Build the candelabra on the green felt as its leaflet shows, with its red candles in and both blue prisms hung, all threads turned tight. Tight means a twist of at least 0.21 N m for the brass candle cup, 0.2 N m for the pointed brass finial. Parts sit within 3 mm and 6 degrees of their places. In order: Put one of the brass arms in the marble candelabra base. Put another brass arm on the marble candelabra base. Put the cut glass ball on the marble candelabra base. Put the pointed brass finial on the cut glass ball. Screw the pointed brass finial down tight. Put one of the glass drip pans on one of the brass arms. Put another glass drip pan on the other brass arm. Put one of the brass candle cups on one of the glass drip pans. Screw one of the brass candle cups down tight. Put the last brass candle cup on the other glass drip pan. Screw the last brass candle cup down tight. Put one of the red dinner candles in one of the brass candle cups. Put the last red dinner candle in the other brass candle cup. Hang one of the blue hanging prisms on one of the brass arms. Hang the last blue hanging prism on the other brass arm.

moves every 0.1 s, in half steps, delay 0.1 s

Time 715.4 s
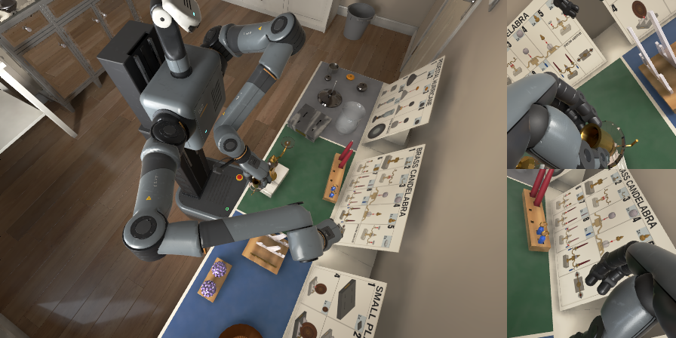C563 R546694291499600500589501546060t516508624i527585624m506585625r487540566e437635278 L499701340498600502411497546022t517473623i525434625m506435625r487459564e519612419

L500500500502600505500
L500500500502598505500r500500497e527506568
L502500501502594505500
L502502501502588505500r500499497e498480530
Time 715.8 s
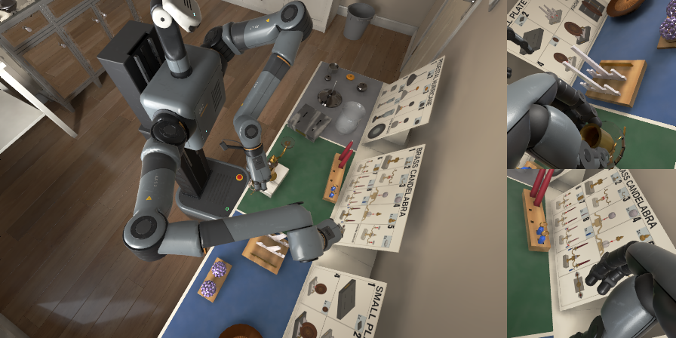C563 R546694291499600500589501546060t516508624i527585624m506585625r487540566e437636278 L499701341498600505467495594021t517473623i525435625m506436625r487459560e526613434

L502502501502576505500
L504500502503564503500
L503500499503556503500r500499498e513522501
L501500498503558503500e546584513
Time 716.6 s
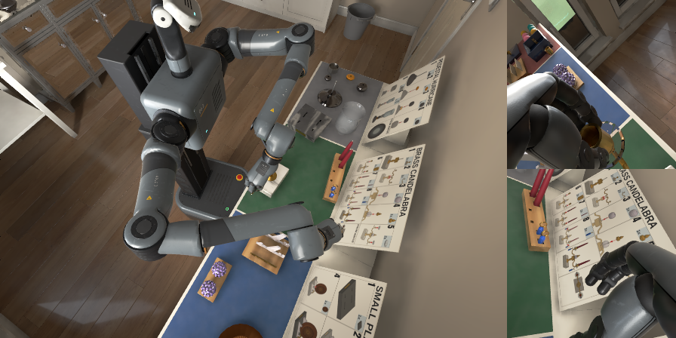C563 R546694291499600499589501546060t516508624i527585624m506585625r487540566e437635278 L499701340501600507567495574021t517473623i525435625m506436625r486457556e534631438

L500500500503600503500
L500500500503602503500e471536416
L500500500503574503500
L500500500502534501500
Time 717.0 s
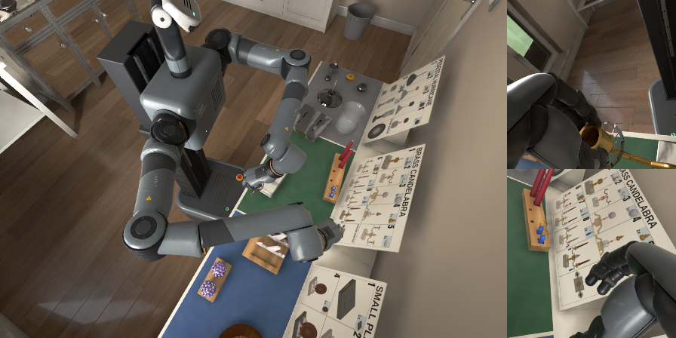C563 R546694290499600500589501546060t516508624i527585624m506585625r487540566e437635278 L499701340503600506599496511021t517473623i525435625m506436625r486457556e531645425

L498498499
Lt500492498i500505499m500504498
hold
L500500500
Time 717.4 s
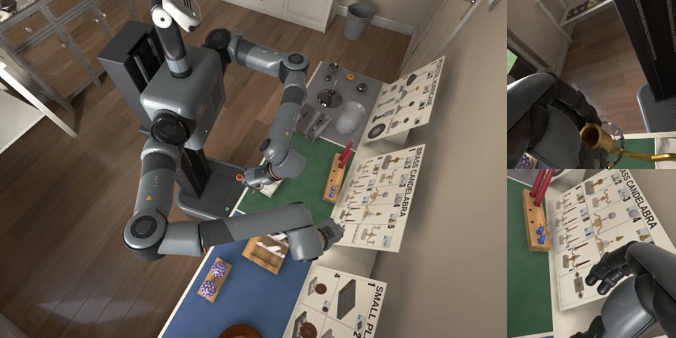C563 R546693291499600499589501546060t516508624i527585624m506585625r487540566e437636278 L499701340503600506600496504022t517473623i525435625m506436625r486457556e530646421

L500500500500496500500t500494499i500503499m500503499
L500498500500480500500t500498500i500501500m500501500
L499498502498460499500t500501500i500499500m500499500e515484535
L499500502497432497500t500501500i500498500m500498500
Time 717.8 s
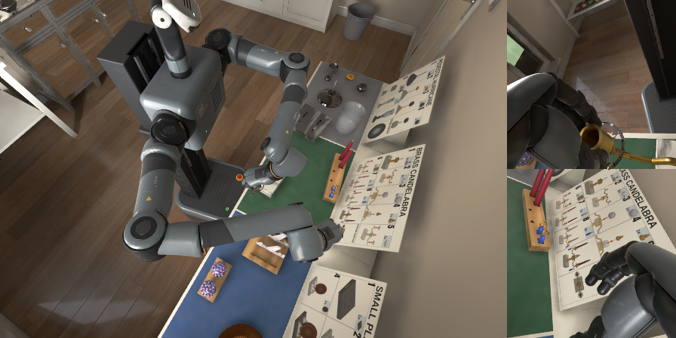C563 R546694290499600500589501546060t516508624i527585624m506585625r487540566e437636278 L499701340503600506599496514023t516475624i525434625m506435625r486457556e530646422

L501500503498408495500t501501500i500497500m500498500
L500500504497398497500t501502500i500497500m500497500e516442574
L498502504497398497500t500503500i500497500m500497500e500410556
L499502502497412497500t500501500e484400532
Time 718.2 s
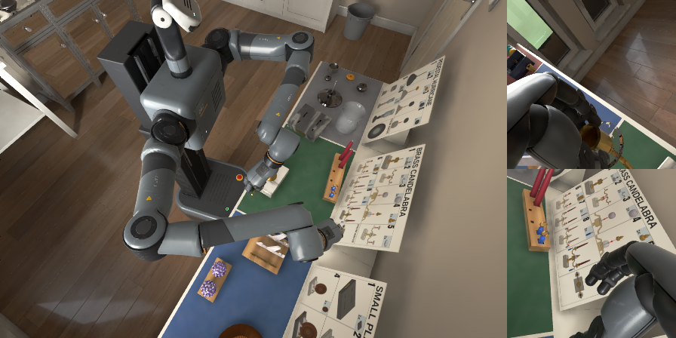C563 R546694291499600500589501546060t516508624i527585624m506585625r487540566e437636278 L500701341501600507568494573028t517477624i526431625m506432625r486457556e534637436

L500500500497426497500m500499500
L499500502496432498500e485450511
L497500501496430498500m500498500r500501504e508512517
L499500502494424498500r500502506e521560511
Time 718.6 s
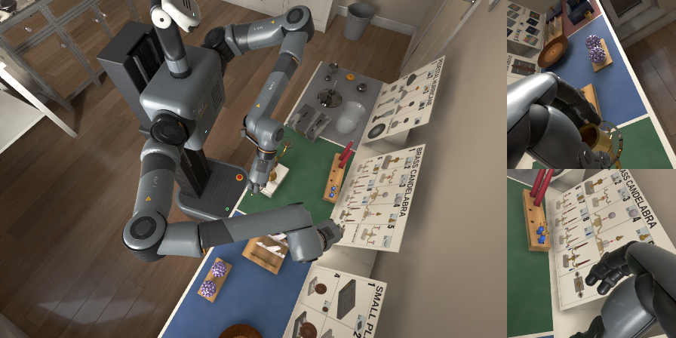C563 R545693290499600500589501546060t516508624i527585624m506585625r487540566e437636278 L499701341499600507519494598031t517477624i526430625m506431625r486457556e531620440

L502498501495418496500r500502506
L500500500497408497500r500501505
L497500497497400497500r500500504
L499500497498396495500
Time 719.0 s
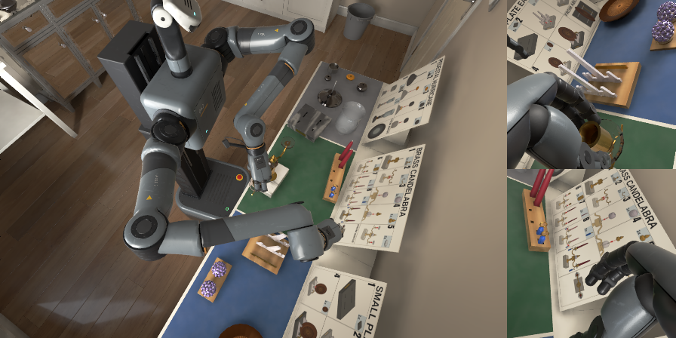C563 R546694291499600500589501546060t516508624i527585624m506585625r487540566e437635278 L499701341497600504455495589032t517477624i526430625m506429625r487460564e533628439

L501500498498396495500m500501500e473500416
L502500501498396495500r500500501e460490411
L501500503498396495500e455492413
L497500501501398494500e447486416
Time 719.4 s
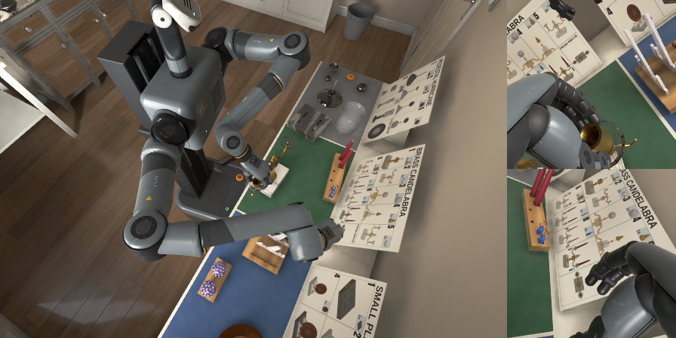C563 R546694291499600500589501546060t516508624i527585624m506585625r487540566e437635278 L499701340497600500405498532031t517477624i526430625m506430625r487459566e528629422

L497500501502398494500e428454419
L499500502502396496500e410430426
L499498502502412496500
L497498501501452498500
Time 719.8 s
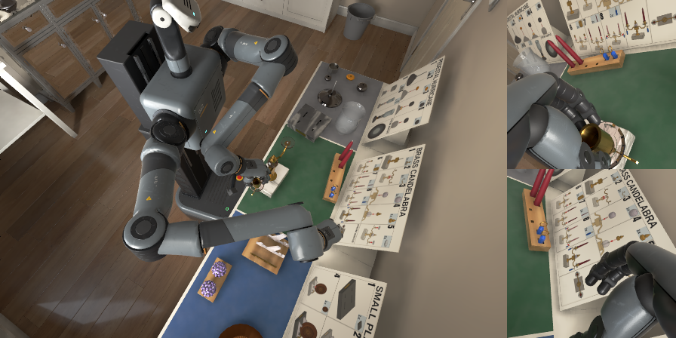C563 R546694290499600500589501546060t516508624i527585624m506585625r487540566e437635278 L499701340501600498409500458031t517477624i526430625m506430625r487460566e514620406

hold
hold
hold
L498498499502506501500t500495500i500505500m500505500
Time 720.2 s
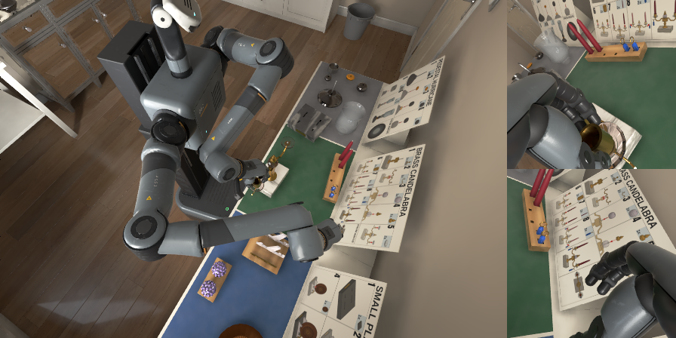C563 R546694291499600500589501546060t516508624i527585624m506585625r487540566e437635278 L499701340501600499416500446031t517477624i526430625m506430625r487460566e511620403

L498498499502516501500t500494500m500506500
L500500500500532500500i499506500m500506500e505484513
L501500503500550500500t500500499i500501500m500506500
L499498502501572503500t500496499i500503499m500502499
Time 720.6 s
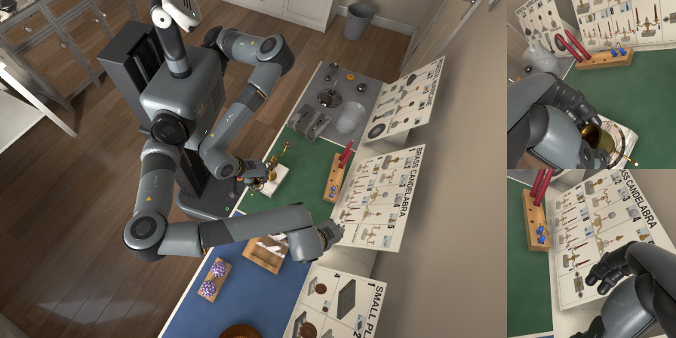C563 R546694290499600500589501546060t516508624i527585624m506585625r487540566e437635278 L499701340501600499407500462023t517474624i525433625m506435625r487460566e511619404

L500500500502590505500t500490498i500504499m500503498r500500498
L500500500502598505500t500486497i499507498m500504497r500500497e540480565
L498500499503598503500t501488497
L498500499503598503500t501488497i499508498m500506498r500500497
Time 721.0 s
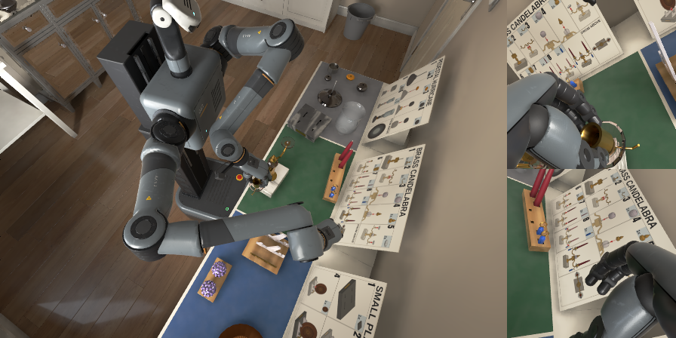C563 R546694291499600500589501546060t516508624i527585624m506585625r487540566e437635278 L499701340498600501404498529022t517472624i525433625m506435625r487459564e518615415

L500500500502600505500r500500497e541502581
L500500500502600505500
L497500501502600505500r500500497e525504569
L497500501502600505500
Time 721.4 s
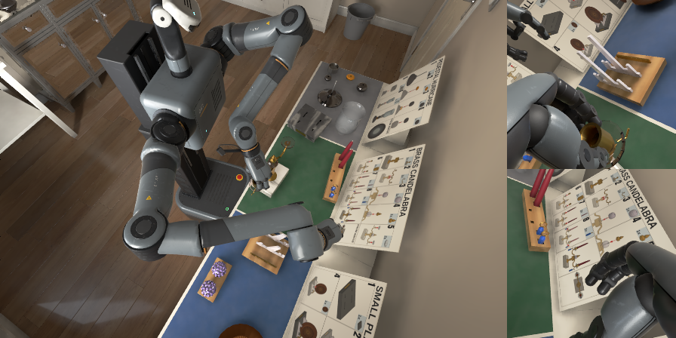C563 R546694291499600500589501546060t516508624i527585624m506585625r487540566e437635278 L499701341498600504450496587021t517472624i525434625m506435625r487459561e526614431

L499502502504596506500e490468524
L500504500504580506500r500499498
L501502498501564503500
L501500498501556503500e516532503
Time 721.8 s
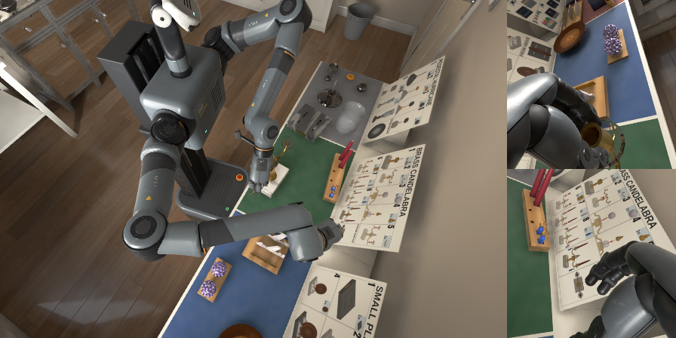C563 R546694290499600500589501546060t516508624i527585624m506585625r487540566e437635278 L499700340499600506513494599021t517472624i525434625m506436625r487459558e525609438

L498500499501560503500r500499499e549598512
L497498501503572503500e557642509
L498498499503580503500
L500500500503590503500
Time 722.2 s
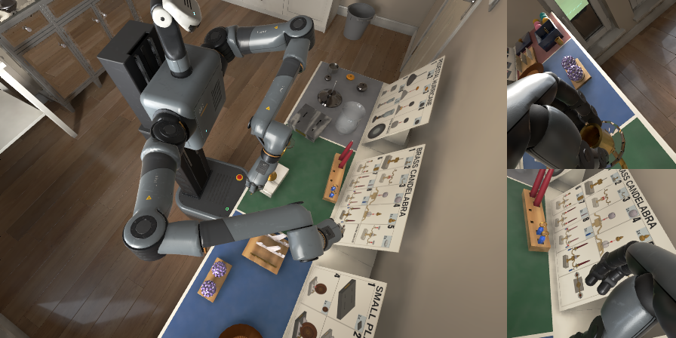C563 R546694291499600499589501546060t516508624i527585624m506585625r487540566e437635278 L499701340500600506558495581021t517473624i525434625m506436624r487458557e533626439

L498500499503598503500
L500500500502600505500
L500500500503596503500
L500500500504564502500
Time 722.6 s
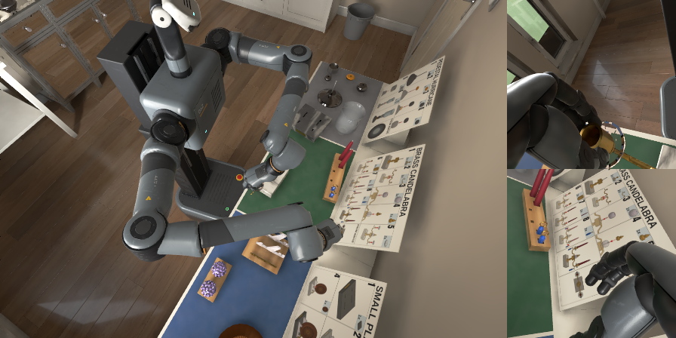C563 R546694291499600500589501546060t516508624i527585624m506585625r487540566e437635278 L499701340502600505597496523021t517473624i525434625m506436625r486458557e533643428

L500498500502524501500
hold
hold
hold
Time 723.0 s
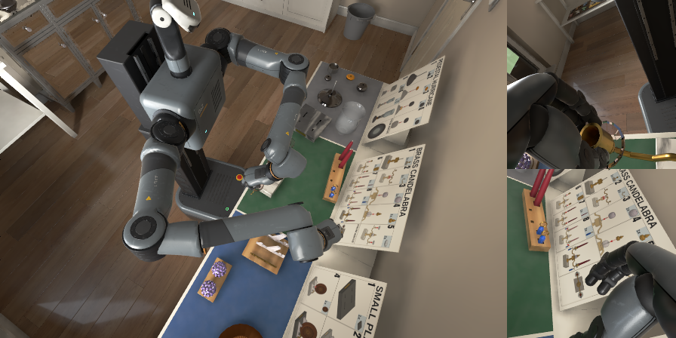C563 R546694291499600500589501546060t516508624i527585624m506585625r487540566e437635278 L499701340503600506600497504021t517473624i525434625m506436625r486458557e530646421

L500500500501482498500t501492498i500504499m500503499e506486511
L500500500501460498500t500499500i500501500m500501500
L499500502499430497500t500501500i500499500m500499500
L500500504498404495500t500501500i500498500m500498500e525462578
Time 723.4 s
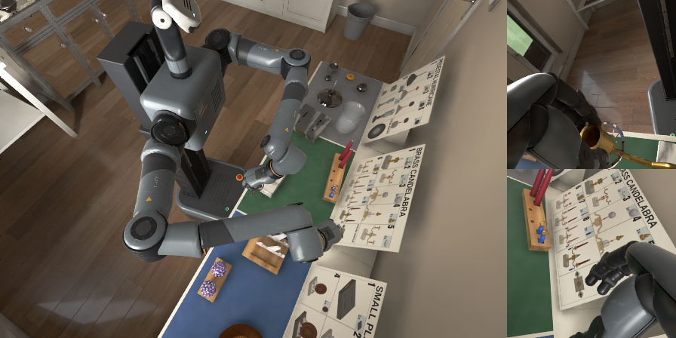C563 R546694290499600500589501546060t516508624i527585624m506585625r487540566e437636278 L499701340503600507597496525023t516474624i525434625m506436625r486458557e531644424

L500500504497400497500t501501500i500497500m500498500
L499500502497404497500t501502500i500497500m500498500e501416555
L499502502497414497500t500503500i500497500m500498499e484396532
L502502501497424497500t500502500m500498499
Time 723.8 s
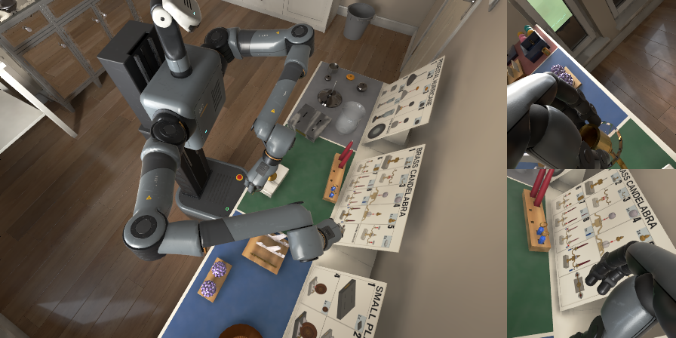C563 R546694291499600500589501546060t516508624i527585624m506585625r487540566e437635278 L499701340500600507555494583028t517476624i526431625m506432625r486458557e534632438

L501502503497432497500e483442510
L498500504497432497500m500498500r500501502e503502514
L497498501495422496500r500501505e524564515
L500498500494414498500r500501505e524586499
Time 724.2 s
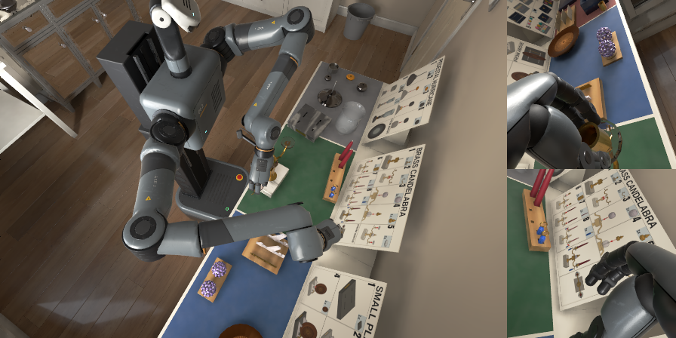C563 R545694291499600500589501546060t516508624i527585624m506585625r487540566e437635278 L499701341499600507506493600031t517477624i526429625m506430624r487458558e531621441

L501498498494404498500r500501505
L499500497497396497500r500501504
L499500497498392495500r500501504
L500500500498394495500
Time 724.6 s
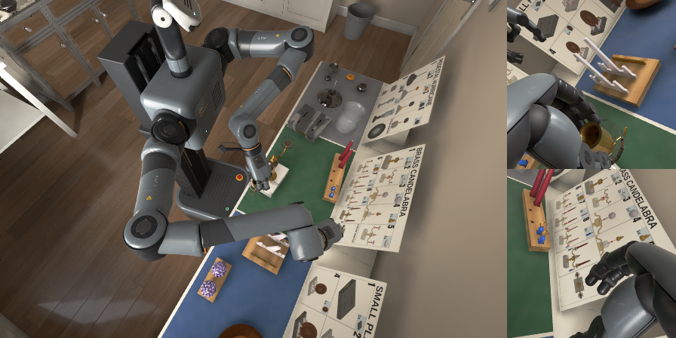C563 R546694291499600500589501546060t516508624i527585624m506585625r487540566e437635278 L499701341496600503437496578032t517477624i526429625m506429624r487460564e534633436

L499500502500428496500
L499500502502470496500
hold
hold
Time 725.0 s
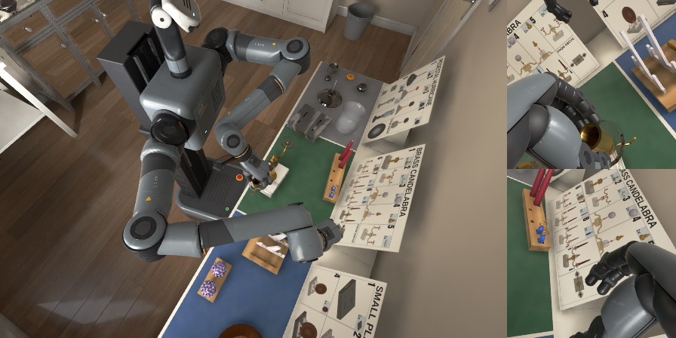C563 R546694290499600500589501546060t516508624i527585624m506585625r487540566e437635278 L499701341498600501410498544032t517477624i526429625m506429624r487460566e530634424

L500500500500506500500t500498500i500503500m500501500
L500500500500516500500t500494500i499506500m500505500
L500500500502532501500e511494526
L500500500502548501500t500495500i499506500m500505500
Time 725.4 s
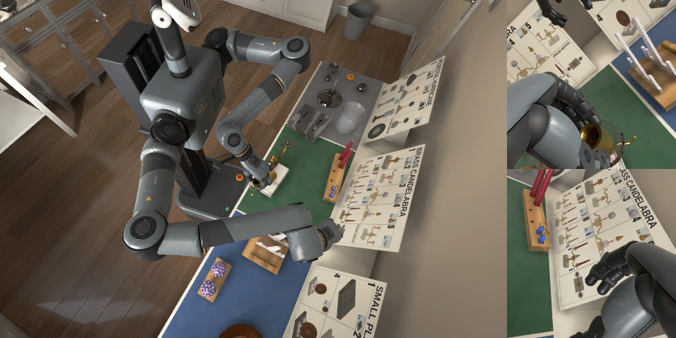C563 R546694290499600500589501546060t516508624i527585624m506585625r487540566e437635278 L499701341498600501415498552025t517474624i525432625m506432624r487460566e530634425

L499500502501568503500t500500499i500501499m500505500e518496555
L501500503503586503500t500497499i500503499m500501500
L501500503503596503500t500492498i500505499m500502499r500500499
L500500500502596505500t500487497i499507498m500502498r500500497e509490554
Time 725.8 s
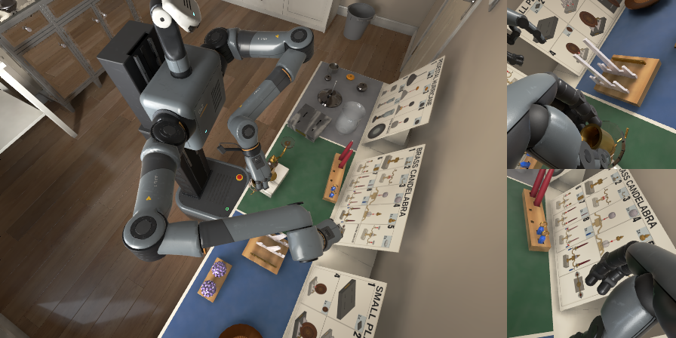C563 R546694291499600500589501546060t516508624i527585624m506585625r487540566e437635278 L499701341498600504454496589023t517474624i525434625m506435625r487460566e534633436

L500500500502590505500t500487497i499508498m500504498
L500502500502582505500r500500497e494466513
L500500500501562503500r500500497
L500500500499530502500
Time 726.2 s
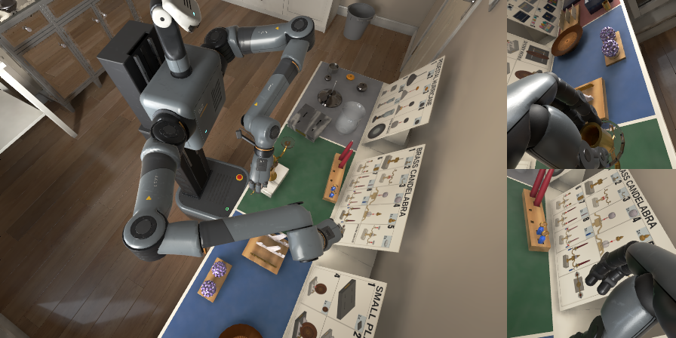C563 R546694291499600500589501546060t516508624i527585624m506585625r487540566e437635278 L499701341499600506516495599021t517472623i525434625m506436624r487460563e534629443

Lt500490498m500502499r500500497
Lt500491498i499507498
Lt500490497r500499497
Lt501482495i499511497m500506498
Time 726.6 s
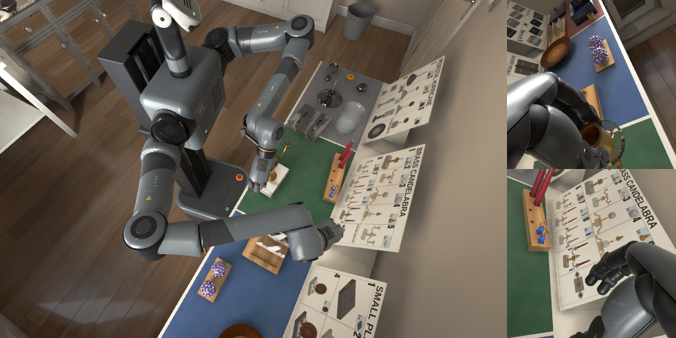C563 R546694291499600500589501546060t516508624i527585624m506585625r487540566e437635278 L499701341499600505523495597021t517472623i525434625m506435624r487460559e534628443

Lt502472490i499516495m500511496r500499499
Lt502470488i499518494m500512495r500499499
Lm500512495
Lr500499499
Lr500499499
hold
L498500499502504501500
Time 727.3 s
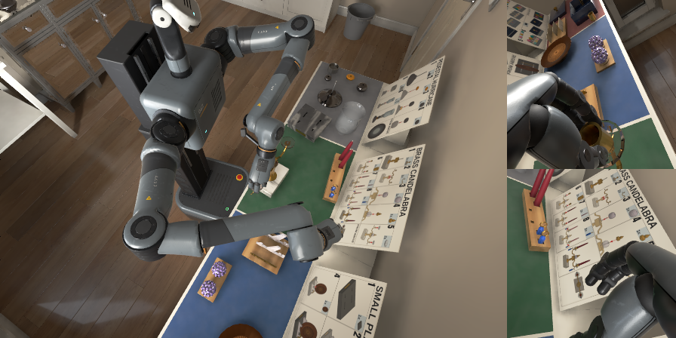C563 R546694291499600500589501546060t516508624i527585624m506585625r487540566e437635278 L499701341499600505523495597020t517471623i525434625m506436624r486458557e534628443

L500500500502512501500
L500500500502522501500
L500500500502530501500
L500500500502534501500e500510489
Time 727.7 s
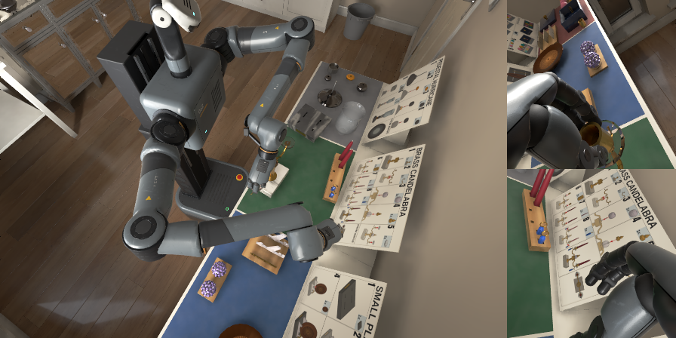C563 R546694291499600500589501546060t516508624i527585624m506585625r487540566e437635278 L499701341499600506534495594020t517471623i525434625m506436624r486457556e534629443

L499500502502536501500
L500500500502538501500
L500500500502538501500
L500500500501538503500
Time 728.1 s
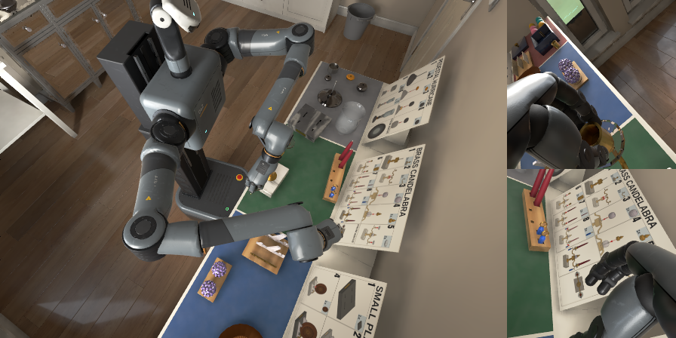C563 R546694291499600500589501546060t516508624i527585624m506585625r487540566e437636278 L499701341500600506558495582020t518471623i525434625m506436624r486457556e535633441

L500500500501538503500
L500500500502536501500
L500500500502536501500
L502502501502538501500t498471489i498519494e494514473
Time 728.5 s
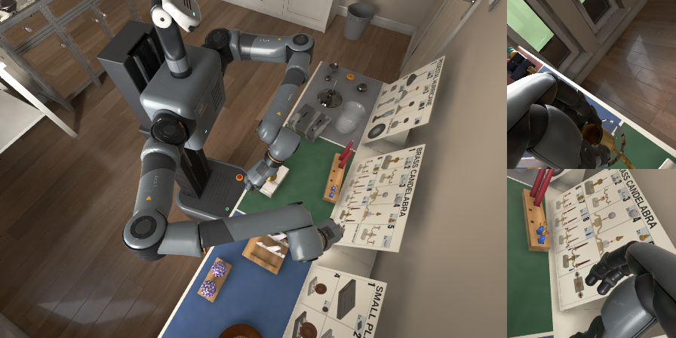C563 R546694291499600500589501546060t516508624i527585624m506585625r487540566e437635278 L499701341501600506577495563020t520471623i525433625m506437624r486457556e535640437

L502502501502538501500
L502502501502532501500
L503502499500522500500
L502502501501516498500
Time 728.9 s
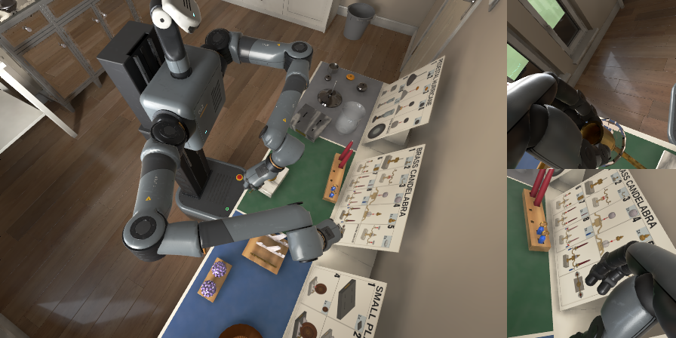C563 R546694290499600500589501546060t516508624i527585624m506585625r487540566e437636278 L499701341501600506590496543019t518471623i525433625m506437623r486457556e534643432

L501502503503514499500
L502502501502514501500
L504502502500514500500
L503502503501512498500t503473490i498521493m500508497
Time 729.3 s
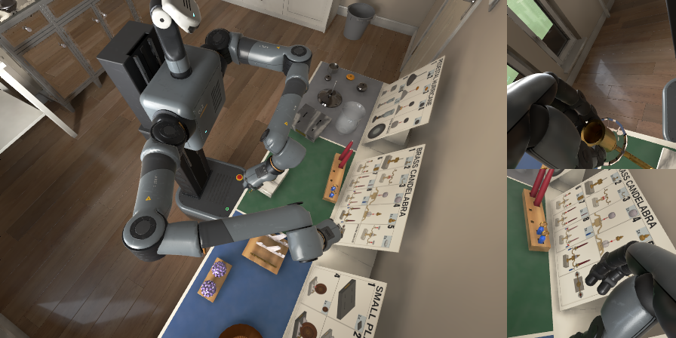C563 R545694290499600500589501546060t516508624i527585624m506585625r487540566e437636278 L499701340501600506594497534016t513468622i525432625m506440622r486457556e533645429

L503502503501512498500t506475490i498522492m500506498
L503502503501512498500
L503504503501512498500
L503504503501514498500
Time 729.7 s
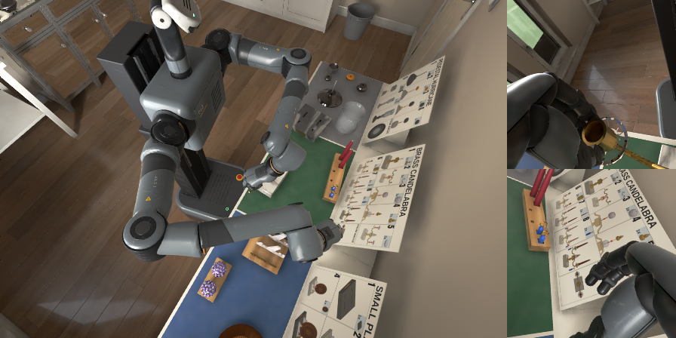C563 R545694290499600500589501546060t516508624i527585624m506585625r487540566e437636278 L499701340502600506597497526015t514468622i525432625m506441622r486457556e532645427

L504502506501514498500
L504502506503518499500i498524492m500503499
L505502504503528499500e489500474
L504502506500526500500
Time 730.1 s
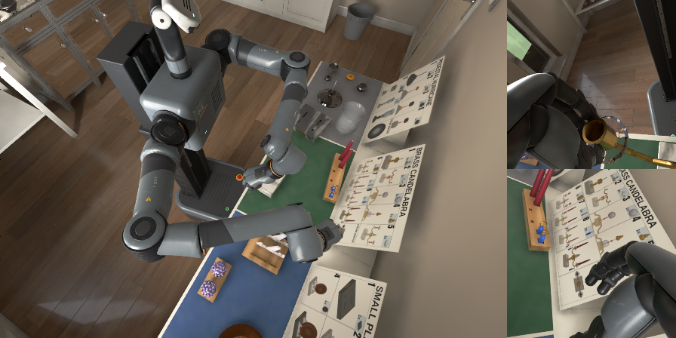C563 R545694290499600500589501546060t516508624i527585624m506585625r487540566e437636278 L499701340502600506599497513013t514466622i526431625m506443622r486457556e531646424

L505504509501514498500t507478492i498526491m500501499
hold
hold
R503498503 L506504507501500498500t508478491
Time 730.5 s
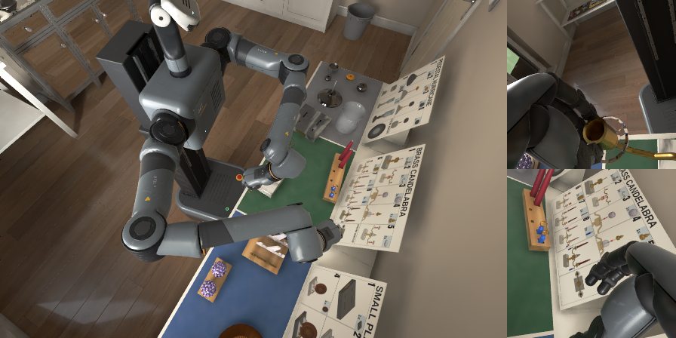C563 R545694290499600500589501546060t516508624i527585624m506585625r487540566e437635278 L499701340503600506600497504012t514466622i526431625m506444621r486457556e530646421

L501500503500500500500
hold
Lt507479492i498524492m500504498
hold
L499498502500500500500
